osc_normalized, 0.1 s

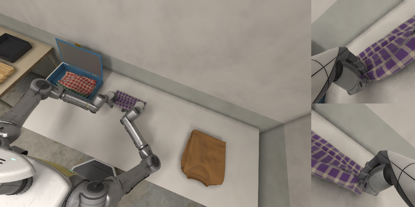R 703 -169 867, 12 0 -99, 99 1 12, 0, tips 18 46 132, 24 62 135, 7 63 135, -11 58 131. L 706 68 816, 7 0 -100, -100 -1 -7, 7, tips 18 -45 130, 24 -66 133, 7 -71 134, -11 -70 132. Base. Camera 200 -358 1982, 48 6 -87, 36 -92 14

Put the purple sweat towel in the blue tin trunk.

[0.000, 0.000, 0.000, 0.000, 0.000, 0.000, 1.00, 0.000, 0.000, 0.000, 0.000, 0.000, 0.000, 0.000, 0.000, 0.000, 0.000, 0.000, 0.000, 0.003, -0.001, -0.002, 0.000, 0.000, 0.000, 0.82, 0.000, 0.000, 0.000, 0.000, 0.000, 0.000, 0.000, 0.000, 0.000, 0.000, 0.008, 0.000, 0.000, 0.000, 0.000]
